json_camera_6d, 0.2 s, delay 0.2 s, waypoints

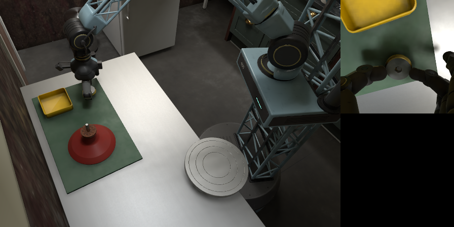R -339 -100 1121, -10 60 79, -17 -79 59, 38, tips 0 -30 158, 30 95 176, 0 31 161, -30 102 174. Camera 892, 8 -61 -79
{"arm": {"position": [-0.339, -0.100, 1.121], "rotation": [-0.981, 0.070, -0.183, -0.166, -0.794, 0.585], "gripper": 0.038, "thumb": [0.000, -0.030, 0.158], "index": [0.030, 0.095, 0.176], "middle": [0.000, 0.031, 0.161], "ring": [-0.030, 0.102, 0.174]}}

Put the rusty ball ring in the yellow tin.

{"arm": {"position": [-0.331, -0.100, 1.081], "rotation": [-0.981, 0.074, -0.178, -0.166, -0.791, 0.589], "gripper": 0.052, "thumb": [0.000, -0.039, 0.161], "index": [0.030, 0.113, 0.165], "middle": [0.000, 0.036, 0.164], "ring": [-0.030, 0.120, 0.160]}}
